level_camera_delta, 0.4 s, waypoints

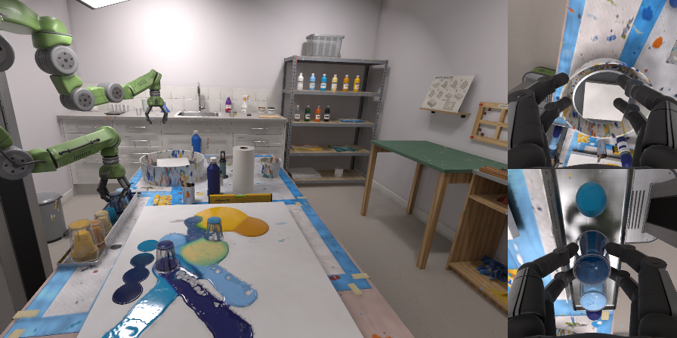R -562 487 1061, 0 100 0, -99 0 -14, 32, tips 19 -24 146, 18 24 146, -18 24 146, -18 -25 146. L -579 259 1680, 0 100 0, 92 0 40, 61, tips 18 39 147, 18 -38 147, -18 -38 147, -18 39 147. Base. Camera 559, 1 31 95, 100 -3 0

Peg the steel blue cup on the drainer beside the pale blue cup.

R500512499500500500485t500506498i500491498m500492498r500508498 L500500500500500500501t500500500i500499500m500500500r500500500 B500500500
